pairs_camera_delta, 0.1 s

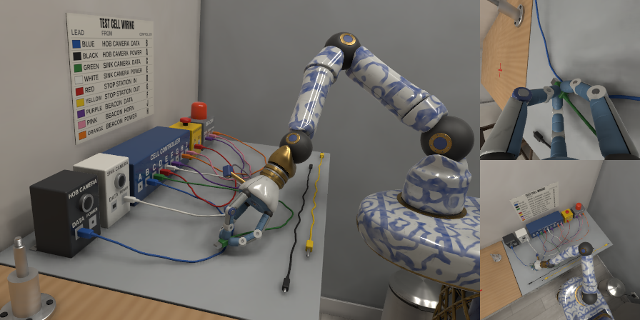R -24 159 784, -60 75 -29, 43 60 67, 6, tips 0 -7 142, 13 2 144, -12 2 144. Base. Camera 433, 7 -95 -32

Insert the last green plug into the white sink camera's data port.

position x=+1 y=-18 z=-6 grip=+17 thumb thumb_x=+0 thumb_y=+19 thumb_z=-13 index index_x=-33 index_y=-13 index_z=-26 middle middle_x=+33 middle_y=-14 middle_z=-26 | base forward=+0 left=+0 turn_left=+0.0
